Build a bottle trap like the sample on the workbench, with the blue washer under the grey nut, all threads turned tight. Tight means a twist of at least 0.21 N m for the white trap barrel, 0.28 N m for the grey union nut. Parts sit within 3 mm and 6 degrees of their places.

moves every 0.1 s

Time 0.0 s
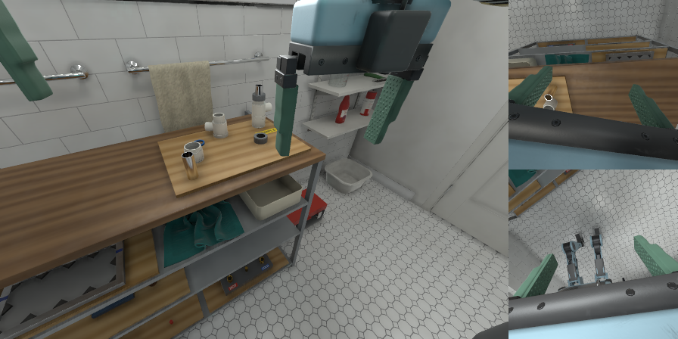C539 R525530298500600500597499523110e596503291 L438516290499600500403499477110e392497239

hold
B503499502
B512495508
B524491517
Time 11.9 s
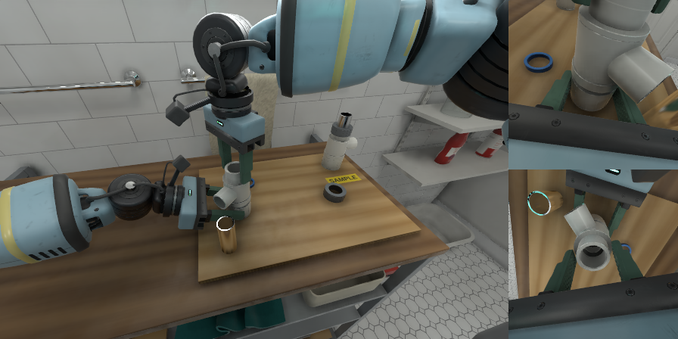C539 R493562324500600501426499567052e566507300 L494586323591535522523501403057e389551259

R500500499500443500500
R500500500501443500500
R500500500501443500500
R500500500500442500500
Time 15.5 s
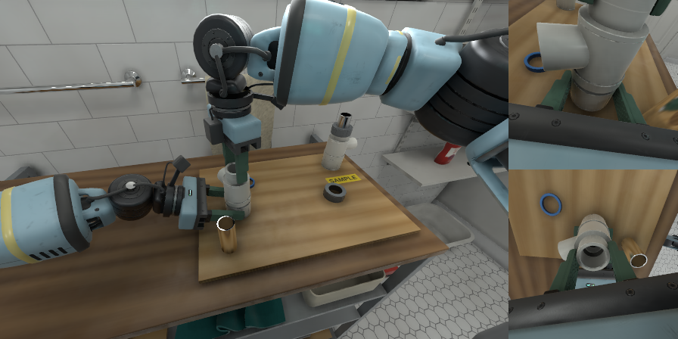C539 R493562324500600500543500409042e566516304 L494586323591535522523501403057e389551259

R500501500500557500500
R500501500500559500500
R500501500500560501500
R500501500500559501500
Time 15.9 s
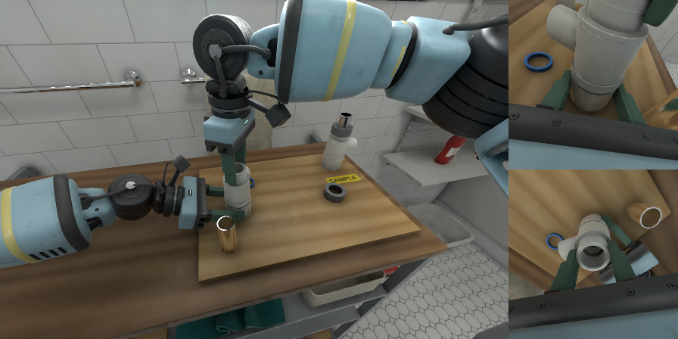C539 R493562324500600501458501409042e566513303 L494586323591535522523501403057e389551259

R500501500499559501500e498488495
R500501501499560500500
R500501501499560500500
R500501500500560500500
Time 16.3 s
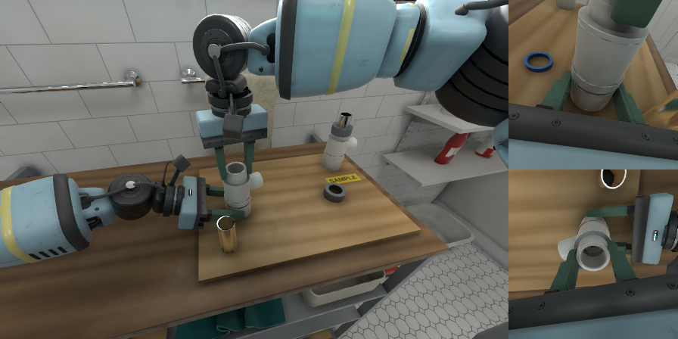C539 R493562324500600500403500476042e566508300 L494586323591535522523500403057e389551259

R500501500500560500500e498487493
R500501501500559500500
R500501501500559501500
R500501501500560501500e497486491
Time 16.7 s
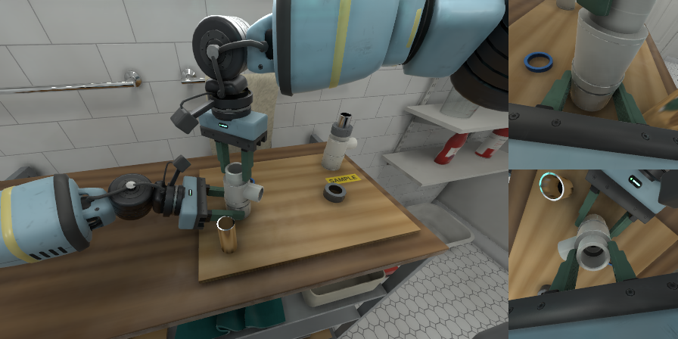C539 R493562324500600500420500560042e565503298 L494586323591535522523501403057e389551259

R500501501500560500500
R500501501500560500500 L500500500500500499500
R500500501500560500500
R501500501500546500500
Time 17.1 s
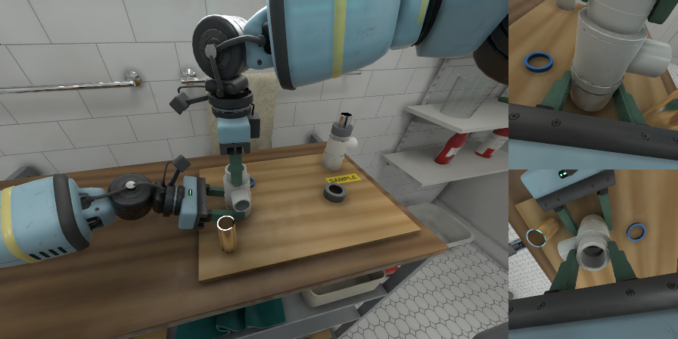C539 R493562324500600500497500600042e562497293 L494586323591535522523501403057e389551259

R501500501501522500500
R501500501501506500500
hold
R500500501
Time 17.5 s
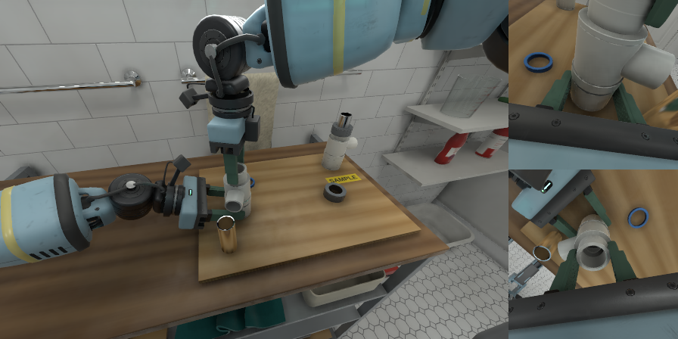C539 R493562324500600500518500598042e562495292 L495586323591535522523501403057e389551259

R500500501501499500510
hold
hold
hold
